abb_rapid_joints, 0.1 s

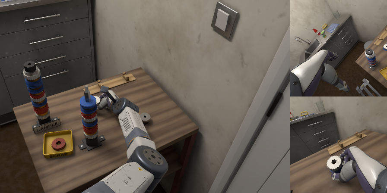R joints 45 39 -48 48 101 -23 12, 740 -358 13, 34 67 -66, 89 -46 0, 30, tips 15 14 124, 15 74 125, 7 43 72, -10 40 64, -21 39 58. L joints 101 11 -70 78 62 -97 60, 625 -8 417, 0 0 -100, -100 0 0, 96, tips 15 12 123, 21 -106 124, 4 -106 125, -13 -107 122, -28 -104 102. Torso joints 650. Base. Camera -76 -297 828, 69 -23 -68, -25 -97 7
T_ROB_R: MoveAbsJ [44.5,39.5,-47.5,47.7,101.0,-23.2,12.5], vmax, fine, tool0;
T_ROB_R: g_MoveTo 30.0;
T_ROB_R: Set_thumb [15.1,13.8,124.4];
T_ROB_R: Set_index [15.2,74.4,125.2];
T_ROB_R: Set_middle [6.5,43.2,71.9];
T_ROB_R: Set_ring [-9.8,40.2,64.0];
T_ROB_R: Set_little [-20.9,39.1,57.8];
T_ROB_L: MoveAbsJ [101.0,11.4,-70.1,77.6,61.9,-97.3,59.9], vmax, fine, tool0;
T_ROB_L: g_MoveTo 96.0;
T_ROB_L: Set_thumb [15.1,12.0,123.1];
T_ROB_L: Set_index [21.1,-105.7,124.2];
T_ROB_L: Set_middle [4.0,-106.2,125.3];
T_ROB_L: Set_ring [-12.5,-106.9,121.5];
T_ROB_L: Set_little [-28.1,-104.4,102.2];
Set_torso [650.4];
Set_base [0.0,0.0,0.0];

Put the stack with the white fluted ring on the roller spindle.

T_ROB_R: MoveAbsJ [45.0,40.7,-48.7,49.6,99.7,-23.0,15.4], vmax, fine, tool0;
T_ROB_R: g_MoveTo 14.9;
T_ROB_R: Set_thumb [16.1,32.8,121.4];
T_ROB_R: Set_index [17.1,56.7,122.2];
T_ROB_R: Set_middle [6.5,43.2,69.0];
T_ROB_R: Set_ring [-9.8,40.1,61.1];
T_ROB_R: Set_little [-19.9,39.1,54.9];
T_ROB_L: MoveAbsJ [101.0,11.5,-70.1,77.8,61.9,-97.4,60.0], vmax, fine, tool0;
Set_base [-0.2,-0.1,0.0];
